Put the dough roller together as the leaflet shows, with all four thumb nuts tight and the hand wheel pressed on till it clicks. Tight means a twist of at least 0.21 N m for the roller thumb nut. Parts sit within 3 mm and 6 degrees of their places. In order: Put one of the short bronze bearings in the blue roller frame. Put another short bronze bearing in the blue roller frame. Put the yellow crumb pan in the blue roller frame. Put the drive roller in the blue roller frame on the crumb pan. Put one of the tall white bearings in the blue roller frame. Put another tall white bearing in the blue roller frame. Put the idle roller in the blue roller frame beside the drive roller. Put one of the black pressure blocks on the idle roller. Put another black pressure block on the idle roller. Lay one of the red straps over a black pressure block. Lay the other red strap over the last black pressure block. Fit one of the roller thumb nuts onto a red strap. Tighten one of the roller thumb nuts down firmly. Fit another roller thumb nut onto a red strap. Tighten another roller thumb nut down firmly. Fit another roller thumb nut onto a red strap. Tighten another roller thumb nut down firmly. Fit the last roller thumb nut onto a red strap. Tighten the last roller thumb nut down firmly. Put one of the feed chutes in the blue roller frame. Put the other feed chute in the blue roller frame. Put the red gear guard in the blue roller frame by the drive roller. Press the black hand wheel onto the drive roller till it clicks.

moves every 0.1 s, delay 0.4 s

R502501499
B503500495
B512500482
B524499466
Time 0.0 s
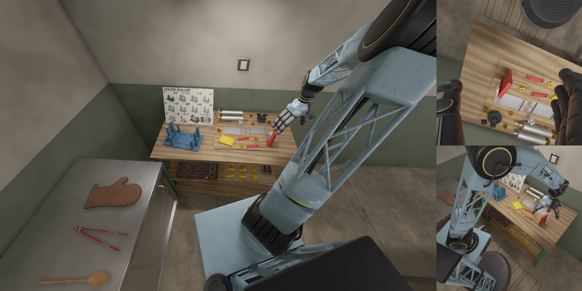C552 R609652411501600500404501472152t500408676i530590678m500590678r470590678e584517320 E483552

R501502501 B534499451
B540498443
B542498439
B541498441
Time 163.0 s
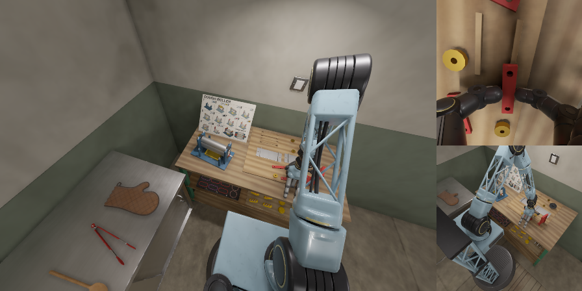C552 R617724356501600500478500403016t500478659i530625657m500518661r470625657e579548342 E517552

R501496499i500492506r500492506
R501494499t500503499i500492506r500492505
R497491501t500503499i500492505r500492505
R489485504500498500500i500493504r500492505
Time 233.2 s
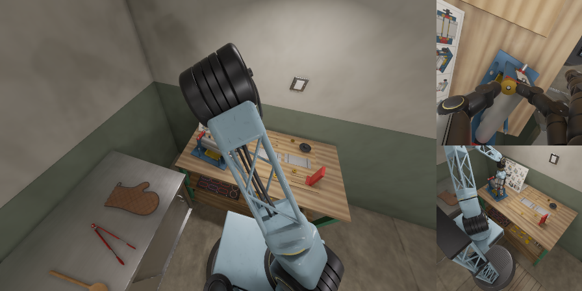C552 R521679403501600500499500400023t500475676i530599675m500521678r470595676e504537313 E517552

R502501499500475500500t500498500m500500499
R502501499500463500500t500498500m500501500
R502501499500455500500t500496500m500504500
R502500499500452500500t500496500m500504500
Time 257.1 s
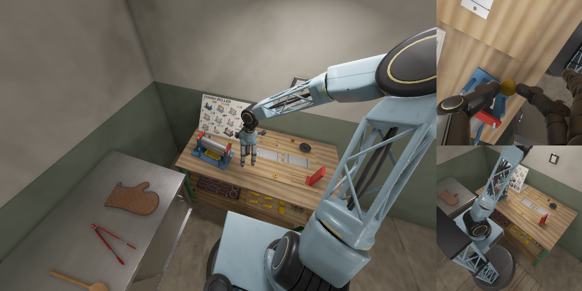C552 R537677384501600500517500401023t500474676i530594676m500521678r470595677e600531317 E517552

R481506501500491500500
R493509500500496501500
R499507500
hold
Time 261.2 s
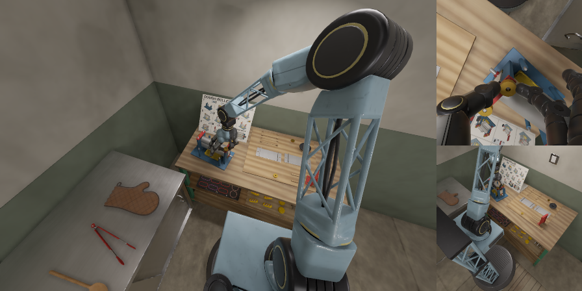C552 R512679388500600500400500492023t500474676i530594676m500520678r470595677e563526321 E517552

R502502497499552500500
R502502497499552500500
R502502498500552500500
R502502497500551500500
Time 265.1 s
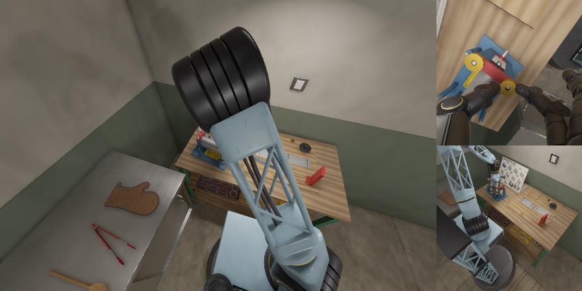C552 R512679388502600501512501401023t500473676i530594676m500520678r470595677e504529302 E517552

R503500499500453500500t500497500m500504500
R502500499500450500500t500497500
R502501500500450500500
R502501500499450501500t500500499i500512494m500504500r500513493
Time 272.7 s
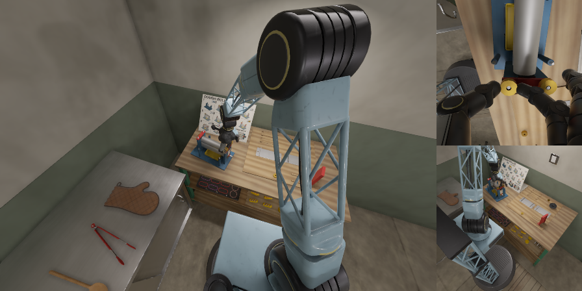C552 R513679388500600501560499580024t500474676i530595676m500522678r470595676e535523312 E517552

R501499500500549500500
R501500500500549500500
R501500500501549500500
R501499500501549500500
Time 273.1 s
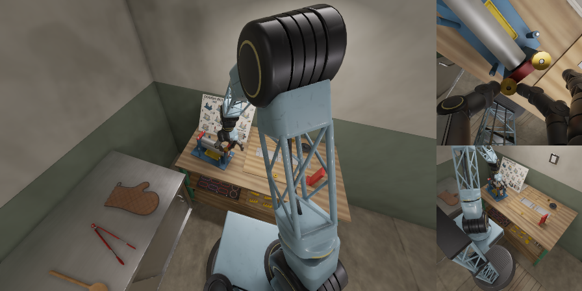C552 R513679388501600501598499518024t500474676i530595676m500521677r470595676e526523309 E517552

R501499500500549501500
R501500500500549501500
R502500500500544500500
R502499500500538499500
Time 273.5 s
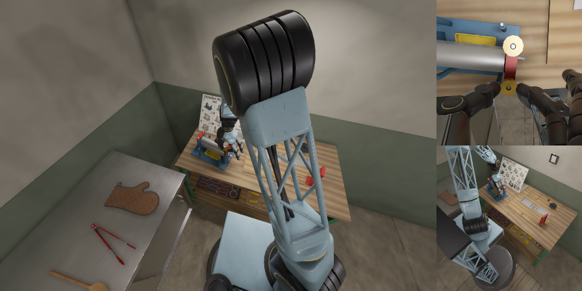C552 R513679388501600501585500447024t500474676i530595676m500521677r470595676e517525306 E517552

R502499500500524500500e472514495
R502499499500510500500
hold
hold
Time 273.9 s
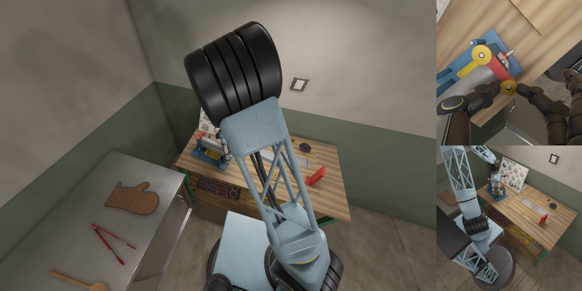C552 R512679388501600501529500404024t500474676i530595676m500521677r470595676e507528304 E517552

Rm500490497
R502500499500498500500t500503499m500495499
R502500499500497500500t500499500m500501500
R502500499500491500500
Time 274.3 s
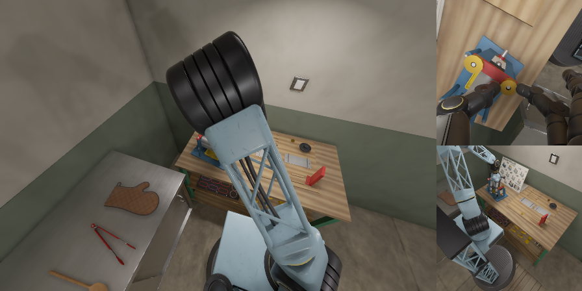C552 R512679388501600500507500400024t500474676i530595676m500521677r470595676e502530302 E517552

R502500499500484500500
R502500499500472500500t500499500m500501500
R502501499500459500500t500498500m500502500
R502501499500452500500t500497500m500503500
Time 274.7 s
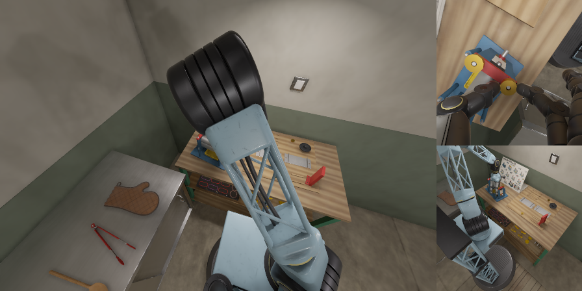C552 R512679388501600500511500401027t500472676i530595676m500522678r470595676e503530303 E517552

R502501500500450500500t500498500i500505497m500503500r500505497
R502500500500450500500t500500499i500516491m500503500r500515492
R502500500500450500500t500501500i500517491r500517490
R502500500499450501500i500516490r500520487
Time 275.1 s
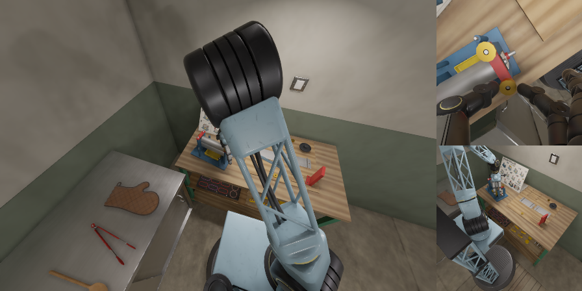C552 R513679388502600501556500417030t500471676i530595676m500524678r470595676e508528304 E517552

R502501500499451501500i500514490r500515489
R502501501500451500500i500511491r500511492
R502500500500450500500i500508494
R501500500500450500500r500502498
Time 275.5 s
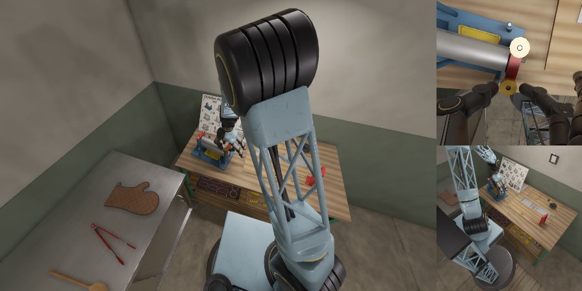C552 R513679388501600502595499469034t500470676i530608669m500527678r470608669e519524306 E517552

R502501500500451500500i500502498
R502501500499451500500
R501501500499450500500r500501499
R501501501499450501500
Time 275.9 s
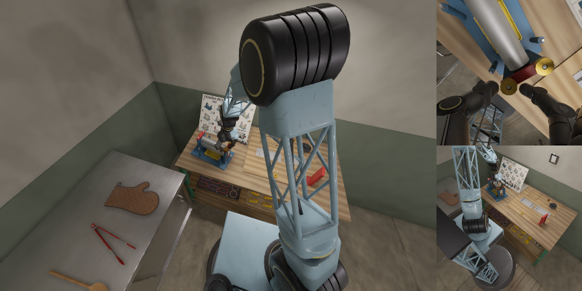C552 R513679388501600502586499551034t500470676i530624658m500527678r470624657e529523309 E517552

R501501501500451501500
R501500500500451500500
R501500499500451500500
R501501500499450500500
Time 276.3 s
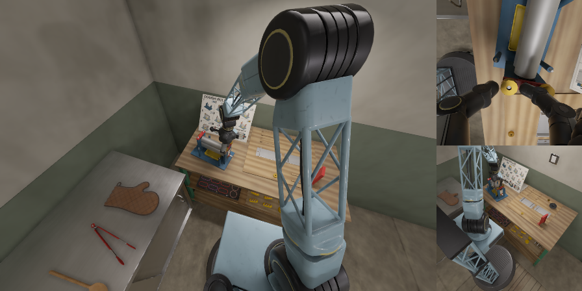C552 R513679388500600501528499596034t500470676i530624657m500527678r470624657e537522312 E517552

R502501500499450500500
R501501500500451500500
R500501499500451500500
R500501499500450500500
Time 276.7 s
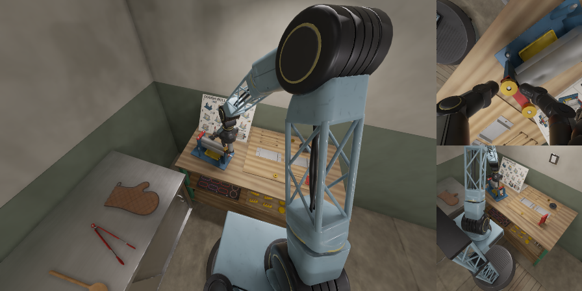C552 R513679389500600501455499589034t500470676i530625657m500527678r470625657e546523315 E517552

R501501500499450500500
R502501500499451500500
R501500500500451500500
R501500499500451500500
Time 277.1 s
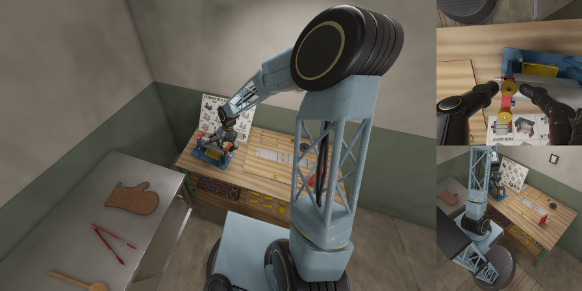C552 R513679389500600501406500534034t500470676i530625657m500527678r470625657e555524319 E517552

R501501498499450500500
R501501499499450500500
R501501499500451501500
R502501499500451501500
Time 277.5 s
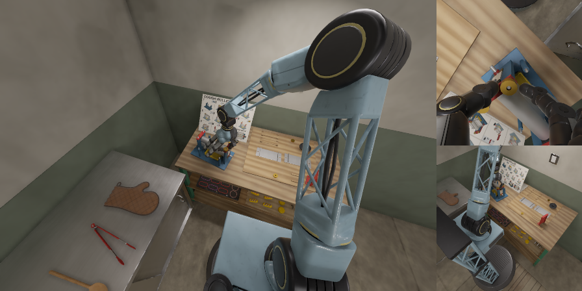C552 R512679389501600500408501461034t500470676i530625657m500527678r470625657e564527322 E517552

R502501499500450500500
R502501500500451500500
R501501499500452500500
R502500499500454500500
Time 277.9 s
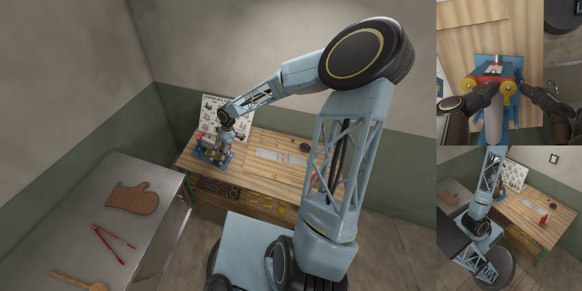C552 R512679388501600500459501409034t500470676i530625657m500527678r470625657e574530325 E517552

R502500499500459500500
R502501500500467500500
R501501500500481500500
hold
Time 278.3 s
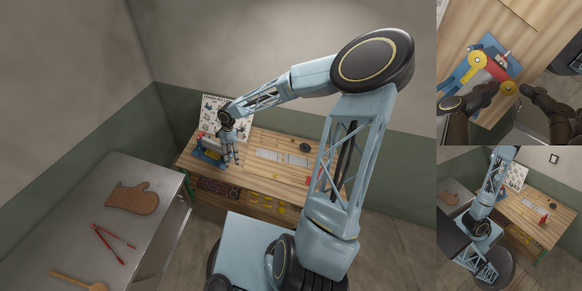C552 R513679388501600501532500405034t500470676i530625657m500527678r470625657e584535329 E517552

hold
Rt500501500
R502501499t500504500m500496500
R502500499500502501500t500505500m500495500
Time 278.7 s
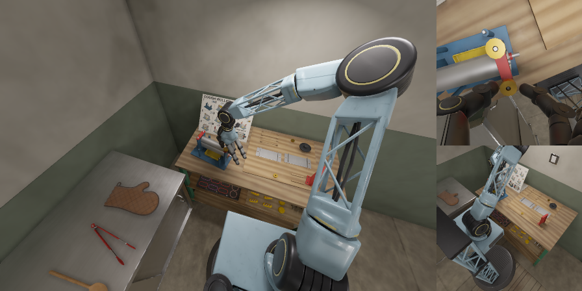C552 R513679388501600501567500425034t500470676i530625657m500527678r470625657e590540331 E517552

R502500499499503501500t500505500
R502500499499503500500t500500499m500495500
R502501499500504500500t500500499m500495500
R501501499500507500500m500495500
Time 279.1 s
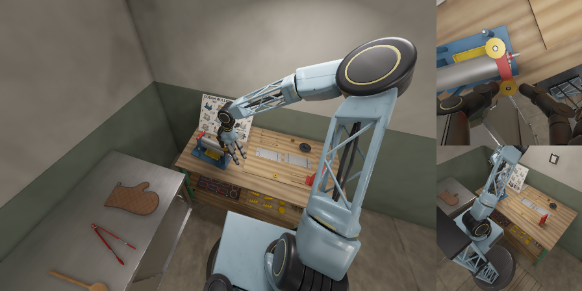C552 R513679388501600501566500425030t500472676i530625657m500526678r470625657e590540331 E517552

R501500500500513500500t500504499i500500501m500498499
R501500500500520500500t500508498i500496504m500494497r500495504
R501500500500531500500t500511497i500493506m500489495r500493506
R501500499500542500500i500493506m500487495r500492506
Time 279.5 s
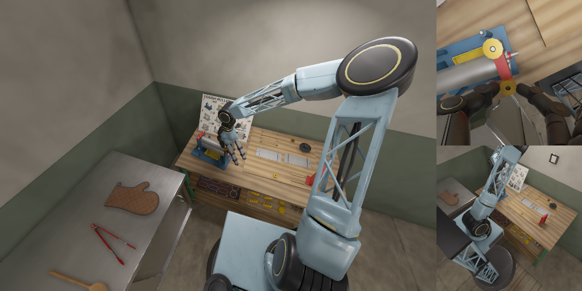C552 R513679388501600500561500421025t500472676i530625657m500521678r470625657e590539331 E517552

R501500500500547500500i500492506m500488496r500492506
R501500500500548500500i500492506r500492506
R501500500500549500500i500492506r500492505
R501500500500549500500i500492505r500492505
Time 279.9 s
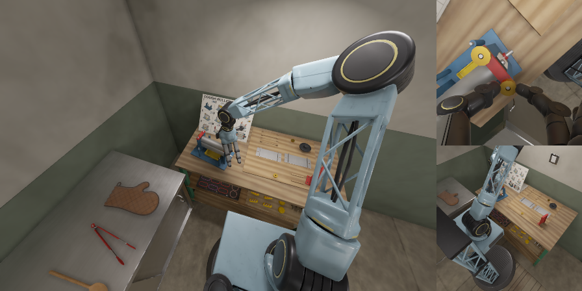C552 R513679388501600500528500404023t500474676i530620661m500520678r470620661e586537329 E517552

R502499500500549500500i500492505r500492505
R502500500500549500500i500492505r500492505
R502500500500549500500i500492504r500492504
R502500500500549500500m500487495r500492504
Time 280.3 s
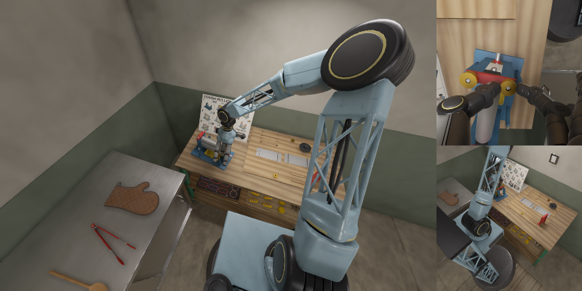C552 R512679388500600500456500410023t500474676i530611668m500520678r470610668e576531326 E517552

R502500499500550500500i500496502r500493503
R502500499500551500500t500508498i500495502
R502500499500551500500
R503500499500551500500
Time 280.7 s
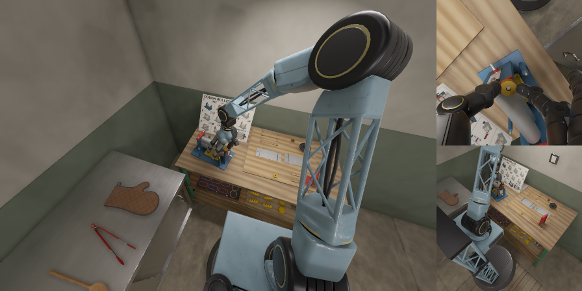C552 R512679388500600500407500463023t500475676i530600674m500521678r470600673e567527323 E517552

R503500499500551500500
R502500499499551500500
R502500499499551500500
R503500499500551500500
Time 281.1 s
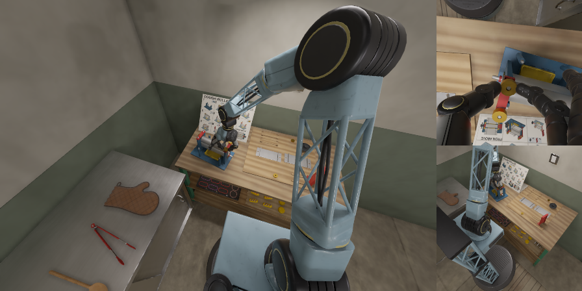C552 R513679389499600500408499538023t500475676i530595676m500521678r470595676e557525319 E517552

R503499498500551500500
R502500498500550500500
R502500499500549500500
R502499498500549500500
